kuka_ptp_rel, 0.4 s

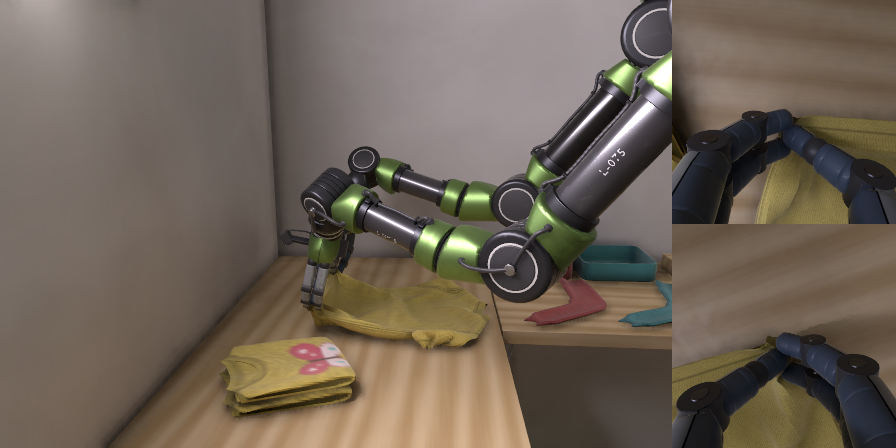R joints 9 30 76 41 -94 89, 698 -240 66, 24 -1 -97, -9 -100 -1, 0, tips 0 -6 144, 12 3 147, -12 4 145. L joints -19 29 77 31 -77 113, 670 -23 66, 23 3 -97, 14 -99 1, 0, tips 0 8 144, 12 -2 146, -12 -1 145. Torso joints 570. Base. Camera 283 991 467, 31 -92 -23, -95 -31 -3

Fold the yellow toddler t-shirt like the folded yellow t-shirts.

R: PTP_REL {A1 -0.66, A2 5.33, A3 -12.24, A4 -0.44, A5 1.42, A6 -3.65}
R: GRIP(0.6)
L: PTP_REL {A1 1.45, A2 4.41, A3 -10.42, A4 2.34, A5 1.16, A6 -1.91}
L: GRIP(0.3)
